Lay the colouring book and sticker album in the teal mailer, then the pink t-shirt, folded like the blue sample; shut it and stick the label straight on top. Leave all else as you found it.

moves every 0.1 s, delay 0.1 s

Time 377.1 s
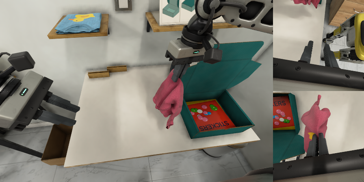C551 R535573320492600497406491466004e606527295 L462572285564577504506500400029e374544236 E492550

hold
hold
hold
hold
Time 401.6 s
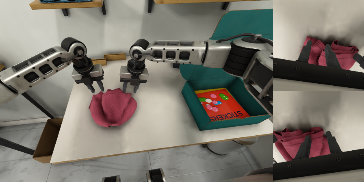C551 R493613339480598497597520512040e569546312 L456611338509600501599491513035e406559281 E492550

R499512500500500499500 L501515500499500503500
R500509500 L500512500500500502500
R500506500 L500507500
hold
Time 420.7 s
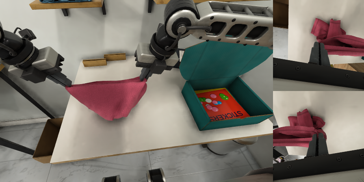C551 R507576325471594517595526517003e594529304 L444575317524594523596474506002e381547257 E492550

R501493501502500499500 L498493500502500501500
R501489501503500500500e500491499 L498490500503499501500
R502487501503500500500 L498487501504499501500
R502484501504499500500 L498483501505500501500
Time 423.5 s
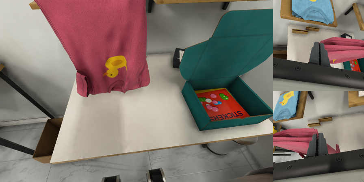C551 R505516346458563566590522537003e594509300 L442516338525562574597478486002e384531265 E492550

R499490519506500501500 L497490519506500501500
R499492517505500500500 L496491517505500501500
R500494515504500500500 L497493515504499501500
R501495513503500500500 L498495512503499501500
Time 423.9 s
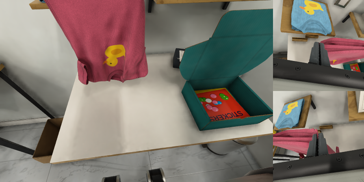C551 R504512354457557570590520539003e593509301 L442512346524556579597480484002e387530268 E492550

R501496510502500500500 L498496509503500501500
R500498506 L498498506
L498500502500499500500
hold
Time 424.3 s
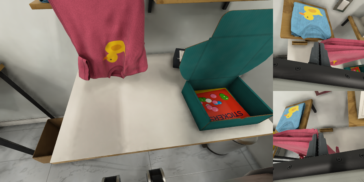C551 R503511357456555571590519540003e592509301 L441511349524554581597481484002e388530270 E492550

hold
L498500501
hold
hold
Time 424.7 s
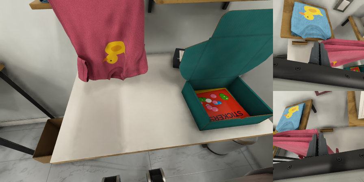C551 R503511357456555572590519540003e592509301 L441511349524554581597481484002e388530270 E492550

hold
hold
hold
hold
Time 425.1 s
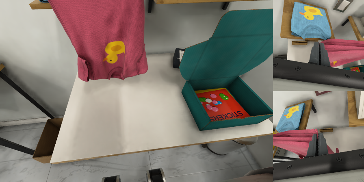C551 R503511357456555572590519540003e592509301 L441511349524554581597481484002e388530270 E492550

hold
hold
hold
hold
hold
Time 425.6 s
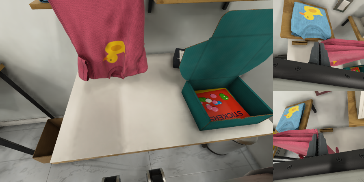C551 R503511357456555572590519540003e592509301 L441511349524554581597481484002e388530270 E492550

hold
hold
hold
hold
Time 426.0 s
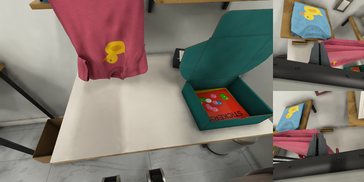C551 R503511357456555572590519540003e592509301 L441511349524554581597481484002e388530270 E492550

hold
hold
hold
hold
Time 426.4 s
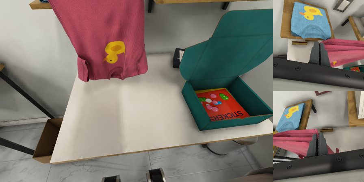C551 R503511357456555572590519540003e592509301 L441511349524554581597481484002e388530270 E492550

hold
hold
hold
hold
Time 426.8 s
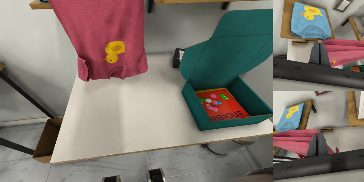C551 R503511357456555572590519540003e592509301 L441511349524554581597481484002e388530270 E492550

hold
hold
hold
hold
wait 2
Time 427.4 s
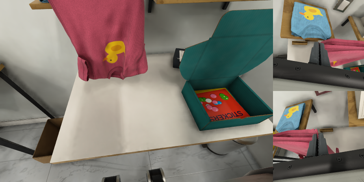C551 R503511357456555572590519540003e592509301 L441511349524554581597481484002e388530270 E492550

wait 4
R498501501 L495500501
R495501502 L492500501
R492502502 L489501501
R490502502 L487502502
R488502502501501500500 L485502502
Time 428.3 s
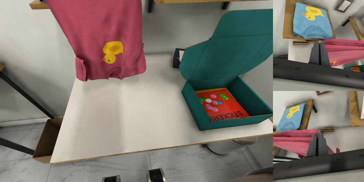C551 R501511357456555571590519540003e590508302 L439511349524554581597481484002e387530269 E492550

R486503502 L483503502
R484505502 L481504502
R483507503 L479505502
R482508502 L478507502
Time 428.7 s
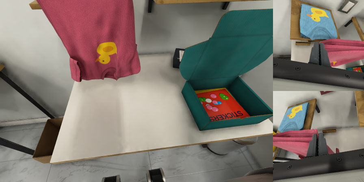C551 R495512358457554572590519539003e585508305 L432512350524554581597481484002e385531266 E492550

R481509502 L478509502500500500500
R482511502 L479510502
R482512502 L479511502
R483513502500501500500e486500504 L480512501
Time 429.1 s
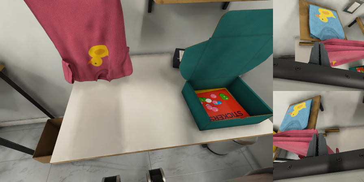C551 R486516358457554572590519539003e578508307 L424516350525554581597480483002e382534261 E492550

R485514502 L481514501
R487516501 L483516501
R488518501 L485517501
R490520501 L486518500
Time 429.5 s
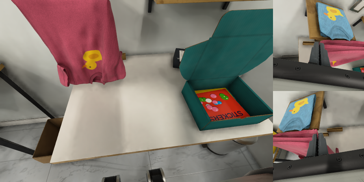C551 R479522358457554573590520539003e572509309 L417521351525554580597480483002e379537255 E492550

R492520501 L488520500
R496521501499500499500 L492521500499499500500
R501522499498500499500 L497522499498499500500
R506521497497500499500 L503521497497500500500
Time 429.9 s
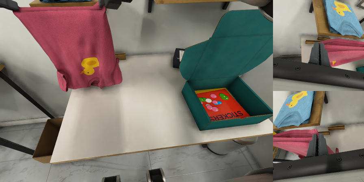C551 R475530359457554572590520539003e570513311 L413530350525554580597480484002e377540250 E492550

R511520495496500499500 L507520494496500500500
R514519494496501499500 L510518493496499500500
R515517494496501499500 L511516493496499501500
R516516493496500498500 L512516493496500500500
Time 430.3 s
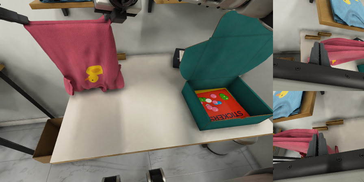C551 R479538356457558569590521538003e573517311 L416538348525558578596478485002e377541248 E492550

R517515493496500498500e516502496 L514515493495500500500
R518513493495500499500 L515513493495499500500
R520512493495501499500 L516512493495499500500
R520512493495501499500 L517512492495500500500
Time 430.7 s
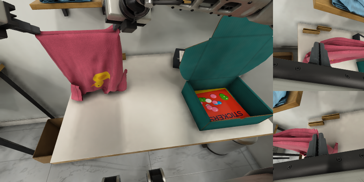C551 R485545353457562566590523537003e580519310 L423544345525562574596477486002e377543249 E492550

R520510493495500498500 L517510492495500500500
R520510493495500498500 L517509493495500500500
R521510493495500499500 L517509493495500500500
R520510492495500499500 L517510492495499500500
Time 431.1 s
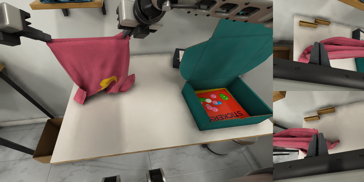C551 R494549349458567561591524535003e587521307 L431549341526567569596475488002e378544252 E492550

R519510491495500499500 L517510491495499500500
R519510491495500498500 L515510491494500500500
R518510492494500498500 L515509491494500500500
R516509492494501499500 L513508492495500500500
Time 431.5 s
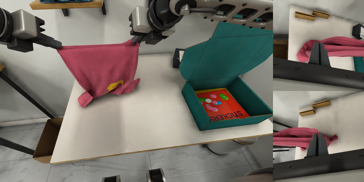C551 R503553345459572555591526533003e596524302 L440553337527573563596473490002e381545256 E492550

R515508492495501499500 L512508493496500500500
R513506493496500499500 L510507493496500500500
R511505495497500499500 L508505494496499500500
R509505496497500499500 L506504495497499500500
